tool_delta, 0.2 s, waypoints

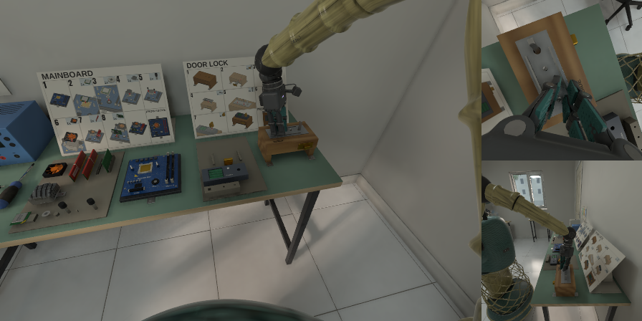R 137 432 637, 23 97 -12, -44 -1 -90, 15. Camera 1342, 0 68 74, 100 0 0

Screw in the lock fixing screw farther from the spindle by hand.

R501500494500500499501
